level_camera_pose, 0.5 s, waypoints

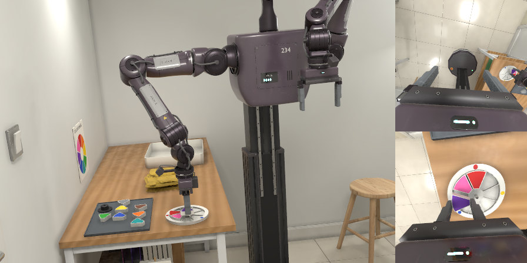R -88 627 1521, 0 100 0, -5 0 100, 43. L 376 276 1449, 0 100 0, -99 0 -16, 110. Base. Camera 678, -2 22 97, 100 8 0
R478657630500600500495500600043 L594569612500600500401500484110 B500500500

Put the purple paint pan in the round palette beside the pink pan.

R478659630500600500495500600041
